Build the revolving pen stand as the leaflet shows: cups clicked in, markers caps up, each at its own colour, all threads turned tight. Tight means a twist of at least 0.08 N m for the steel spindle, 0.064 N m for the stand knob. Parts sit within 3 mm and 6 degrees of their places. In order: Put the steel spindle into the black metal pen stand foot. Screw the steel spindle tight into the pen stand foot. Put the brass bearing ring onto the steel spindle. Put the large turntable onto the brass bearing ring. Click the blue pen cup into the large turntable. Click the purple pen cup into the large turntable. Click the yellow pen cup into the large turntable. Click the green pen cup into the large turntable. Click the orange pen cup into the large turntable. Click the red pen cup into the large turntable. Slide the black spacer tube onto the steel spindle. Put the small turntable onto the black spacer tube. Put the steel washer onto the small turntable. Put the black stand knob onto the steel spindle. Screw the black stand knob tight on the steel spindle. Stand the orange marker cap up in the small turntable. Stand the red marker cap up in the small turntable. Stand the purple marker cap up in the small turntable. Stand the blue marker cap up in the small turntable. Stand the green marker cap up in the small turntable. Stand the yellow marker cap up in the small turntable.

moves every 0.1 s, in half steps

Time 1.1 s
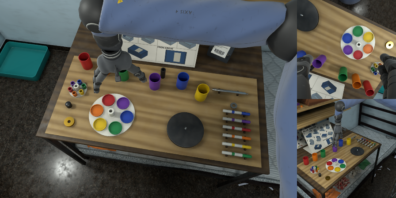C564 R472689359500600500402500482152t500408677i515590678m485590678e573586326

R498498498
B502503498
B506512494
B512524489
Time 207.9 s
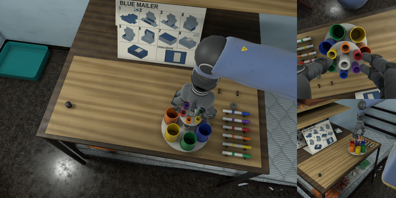C564 R539702335500600500410500544064t500457676i515543678m485543678e622581275

hold
hold
hold
R498502498
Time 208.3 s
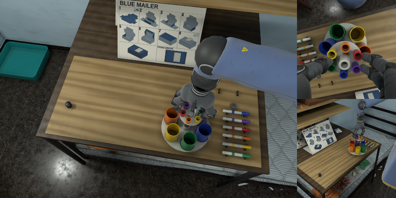C564 R539702335500600501411499545064t500457676i515543678m485543678e622581275

R498506498500498500500
R498508498
R498508498
R496508496
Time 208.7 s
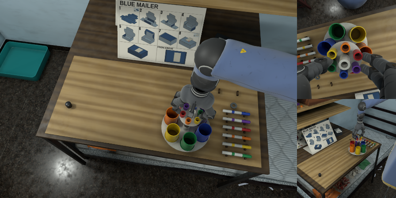C564 R539704335500600501410499544064t500457676i515543678m485543678e622583276

R496508496e502504500
R498508498e500502500
R498506500
R498508498
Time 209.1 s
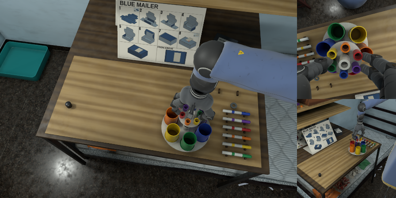C564 R539706335500600501410499544064t500457676i515543678m485543678e622583276

R498508498
R498508498
R498508498
R498508496
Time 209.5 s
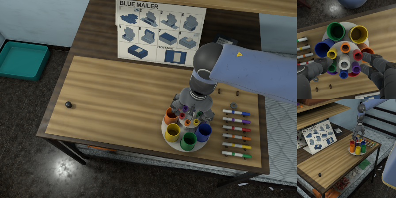C564 R539709335500600501410500544064t500457676i515543678m485543678e622584277

R498508496
R498508498
R498508498
R498508498
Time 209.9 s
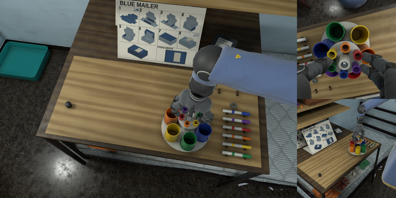C564 R539712335500600501410499544064t500457676i515543678m485543678e622585278

R498508498
R498506498
R498506498
R498508498
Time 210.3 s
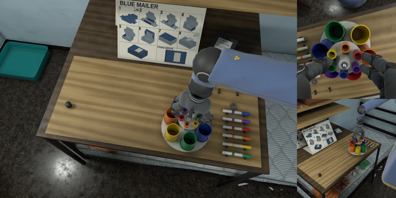C564 R539714335500600501410499544064t500457676i515543678m485543678e622587278

R498508496
R498506496
R498496498
hold
hold
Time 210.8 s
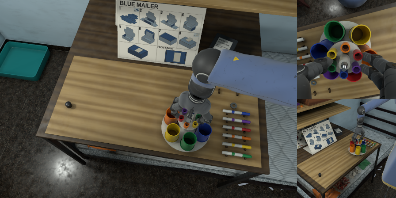C564 R539715335500600501410499544064t500457676i515543678m485543678e622587279

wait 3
Ri500488498m500489499
Rt500510499i500492499m500493500
Rt500496504i500503502m500506503
Rt500472506i500522504m500525504
Rt500457501i500541501m500542500
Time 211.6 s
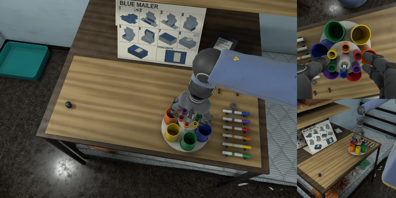C564 R539715335500600501410499544094t500440682i515556682m485558682e622587279

Rt500463497
R498498498
Rt500491497i500513497m500510498
Rt500495499i500508498
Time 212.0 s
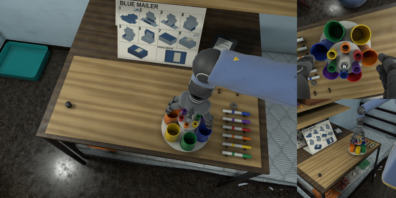C564 R539715335500600501410499544152t500411678i515588679m485588679e622588279

Rt500496499m500504499
Rt500499499i500501499m500500499
R498482498t500509500i500491500m500491500
R498458498t500511500i500488500m500488500
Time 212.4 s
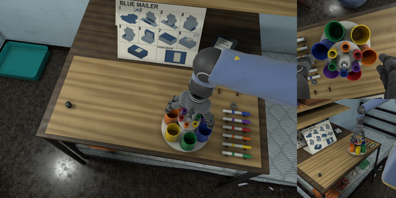C564 R539713335500600501410499544148t500414677i515584679m485584679e622587278

R517446507500498500500t500511500i500489500m500489500
R546448521t500508499i500490499m500490499
R573472535500498500500t500506499i500490499m500489499e525500460
R592508545500496500500t500506500i500489500m500489500e522514468
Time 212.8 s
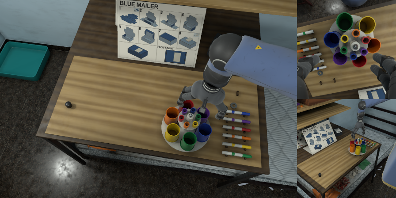C564 R551705341499600501409499542123t500425677i515570678m485570678e626585271

R600532549498496498500t500506500i500488500m500488500e520524476
R602540549500494498500t500507500i500488500m500487500e517530483
R600542549502494498500t500508500i500488500m500488500e513524487
R596546545502496498500t500508500i500488500m500488500
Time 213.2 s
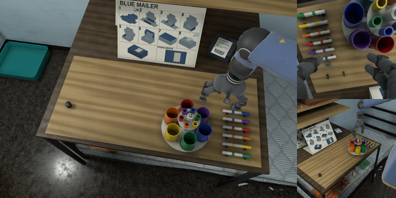C564 R574715352499600500408499538100t500433677i515556678m485555678e630590267

R591554543502496498500t500509500i500488499m500488497
R585564540502494498500t500509500i500488494m500488493
R573566535502494498500t500510500i500488488m500487487e495524516
R560562530502496498500t500510500i500487484m500487485
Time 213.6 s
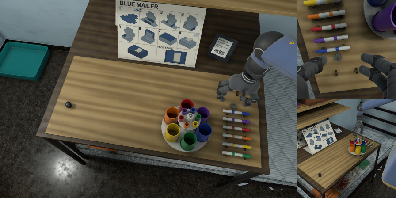C564 R592729361499600499406499535072t500445677i515539669m485538668e630595269

R548550525t500510499i500489488m500489490e497532514
R537540517504498498500t500511492i500497494m500497495e501542510
R523524510t500512486i500498498m500498499e502532504
R506508502t500512483i500497499m500498499e498518506
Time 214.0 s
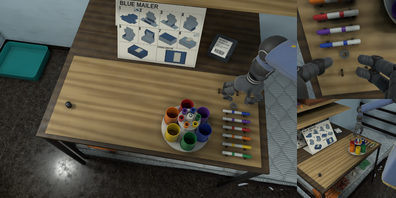C564 R600737364499600500406499534049t500460667i515532660m485531660e629602271

R498498498t500511489e498508504
Rt500503501m500498499e498506504
Ri500496499m500496499
Rt500498500i500500501m500500501
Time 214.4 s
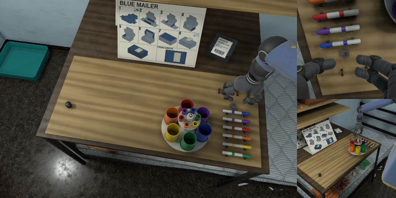C564 R599737364500600500406499534041t500465664i515528660m485528659e630602270

Rt500502495i500501500m500501500
hold
R500514498t500502498m500501500e498522506
R506538500500500498500t500502500e497544512
R508554499e497548512
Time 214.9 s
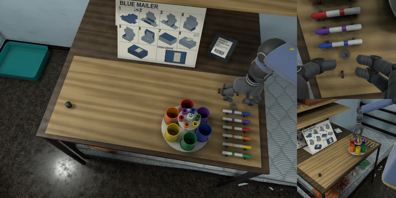C564 R600741364500600500406500534039t500468659i515530660m485530660e630606271

R506558500500500500500e499550508
R504550498e497548508
R502534498
R498518498
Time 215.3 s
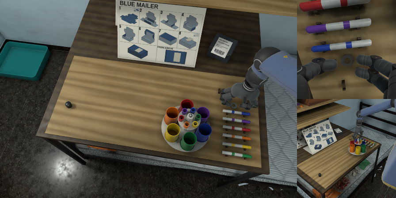C564 R602753365500600499406500534038t500469659i515530660m485530660e629614273

R496506496
hold
hold
hold
R498498498
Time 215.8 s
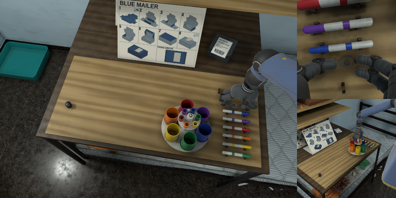C564 R601754364500600500406500534038t500469659i515530660m485530660e629615273

R498500498
R498502498
R498502498
R500504498
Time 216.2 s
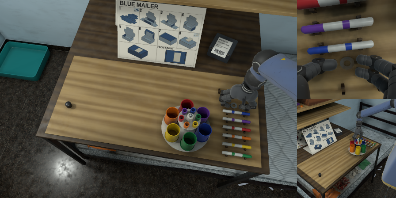C564 R601755364500600500406500534038t500469659i515530660m485530660e629615273

R500504496
R498502496
R498496498
Ri500500501
hold
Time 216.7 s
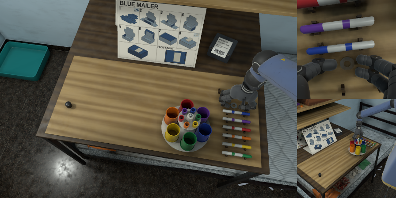C564 R601756364500600500406500534038t500469659i515530660m485530660e629616273

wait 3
Rt500505500i500495500m500495500
hold
R500498496i500495500m500495500
Rt500503500i500495500m500495500
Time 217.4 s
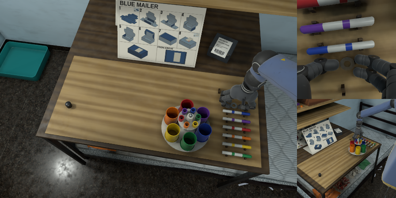C564 R601756364500600500406500534030t500473659i515525660m485525660e629616273

R498498498i500495500m500495500
Rt500502500i500495500m500495500
Rt500503500i500495500m500495500
R498500498t500504500i500495500m500495500
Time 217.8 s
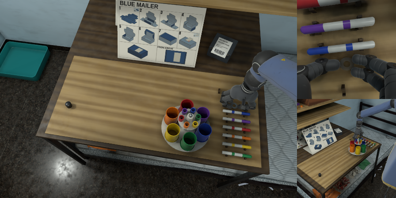C564 R602756364500600500406500534023t500475659i515520660m485520660e629616273

Rt500500499i500499500m500499500
R498500498t500502499i500499499m500499499
R496488496t500504498i500497498m500497498
R494462494t500505497
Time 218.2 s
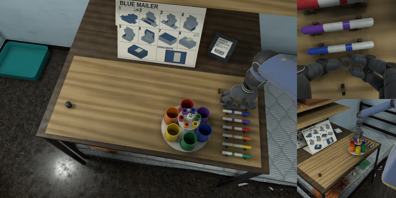C564 R601754364500600500406500534021t500476659i515519660m485519660e629616273

R479436490t500504498i500497498m500496498
R456416479t500506498i500495498m500494498
R438410471e507470485
R423410464e505468488
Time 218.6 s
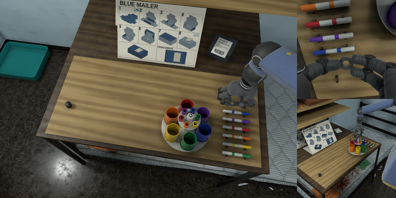C564 R591737359500600501406500534021t500476659i515519660m485519660e632610268

R413412460m500495498e502472494
R409418457e502476494
R407420457e496470502
R404422455
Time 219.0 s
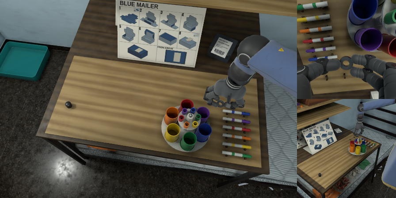C564 R572719350501600501406500534021t500476659i515519660m485519660e632604266

R402424455
R402428453
R407432457e486472521
R417440460e482468523
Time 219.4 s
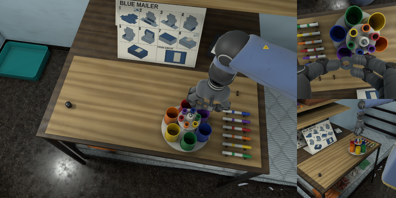C564 R552704341501600501406500534021t500476659i515519660m485519660e630597269

R429450467e480468524
R444466474e483464517
R463480483e487470511
R481488491e496486502
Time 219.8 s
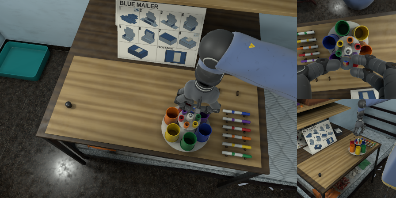C564 R542698336501600500406500534021t500476659i515519660m485519660e625589274

Re502500498
hold
hold
hold
hold
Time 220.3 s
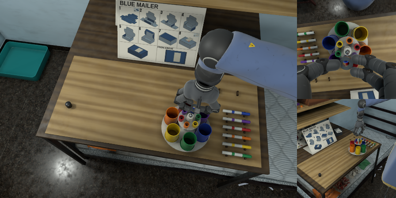C564 R541698336500600500406500534021t500476659i515519660m485519660e625589274

R496496498
R496496498
hold
hold
R491520491501500492500e483486519
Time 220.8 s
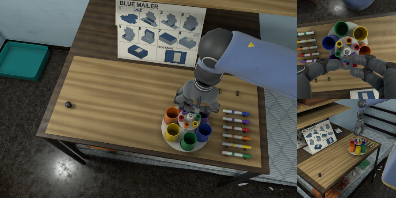C564 R541698336500600500406500534021t500476659i515519660m485519660e625588274

R487542487501500484500e465472543
R487544489499500484500e463486547
R491536493499500490500e478504532
R498520494
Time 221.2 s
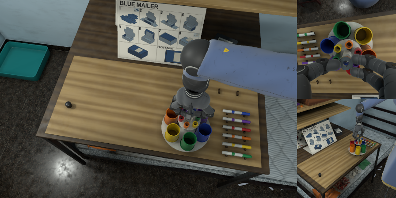C564 R539707335510599499406510534021t500476659i515519660m485519660e617585283

R502506496502500498500
hold
hold
hold
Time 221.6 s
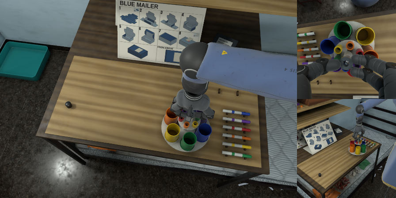C564 R540708334511599500406510534021t500476659i515519660m485519660e617585284

R496500498
R496502498498500500500
R496504498
R498506498
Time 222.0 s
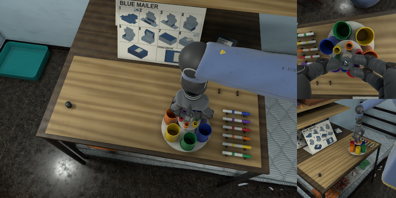C564 R539709334511599499406510534021t500476659i515519660m485519660e617585285

R498508496
R498508496
R498496498
Rt500506496i500496499
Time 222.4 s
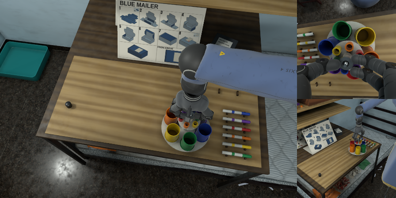C564 R540711334511599499406510534021t500476659i515519660m485519660e617586285

hold
hold
hold
hold
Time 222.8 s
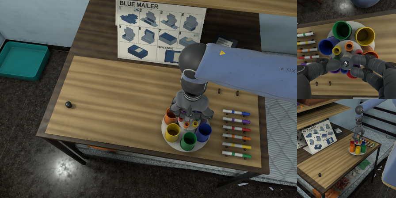C564 R540710334511599499406510534021t500476658i515519660m485519661e617586285

hold
R496498498
R496500500
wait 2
R494500498
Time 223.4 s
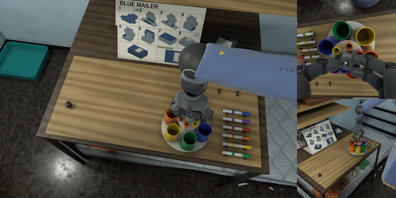C564 R539710334511599499406511534021t500476658i515519660m485519661e617586285

R494500496
hold
R496498496
hold
R498498496
hold
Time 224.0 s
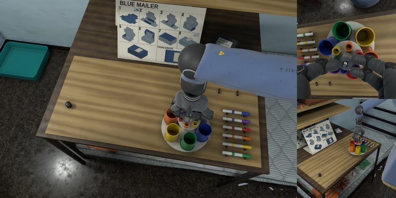C564 R539711334511599499406510534021t500475658i515518660m485518660e617586285

hold
R496498496
R496500496
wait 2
R498498496
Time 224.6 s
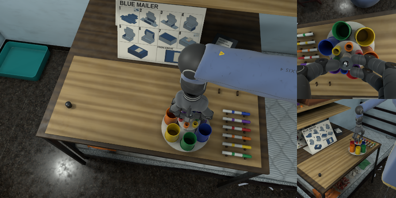C564 R539711334511599499406510534021t500475658i515518660m485518660e617586285

R500500496
Rt500506498m500495497
R500498498
hold
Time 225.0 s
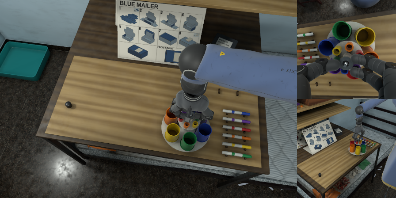C564 R540711334511599499406510534021t500475659i515518661m485518660e617587285

hold
hold
R500498498
hold
R500498500
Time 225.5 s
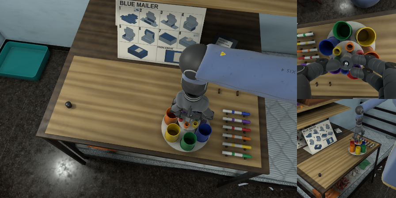C564 R540711334511599499406510534021t500476659i515518661m485519660e617587285

R500500500
R498500500
R498500502
R496500502
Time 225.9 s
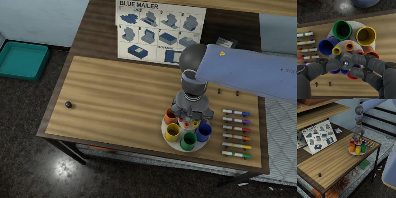C564 R540712335511599499406510534021t500476659i515519661m485518660e617587285

hold
R496498500
hold
hold
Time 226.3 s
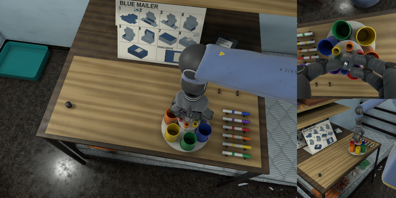C564 R540712335511599499406510534021t500475659i515518660m485518660e617587285

hold
R498498500
R498500498
R498504498
R498506500
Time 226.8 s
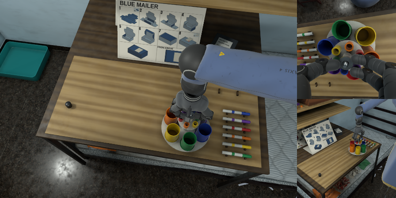C564 R540712335511599499406510534021t500475659i515518660m485518659e617588285

R498496498
hold
hold
hold
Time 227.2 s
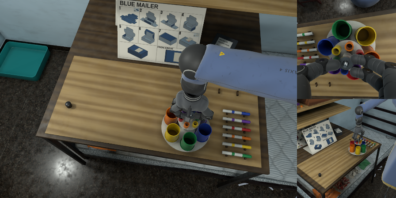C564 R540712335511599499406510534020t500475659i515517660m485518660e617588285

hold
hold
Rt500504499i500498499m500497499
Rt500501500i500499500m500499500
Rt500499500i500501500m500501500
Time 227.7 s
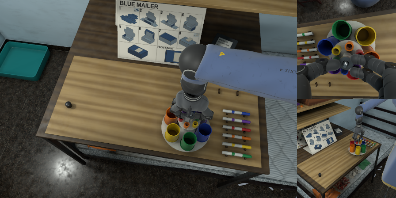C564 R540712335511599499406510534020t500475659i515517660m485518660e617588285

Rt500497500i500503500m500503500
Rt500496500i500504500m500504500
Rt500494500i500508500m500507500
Ri500510500m500509500
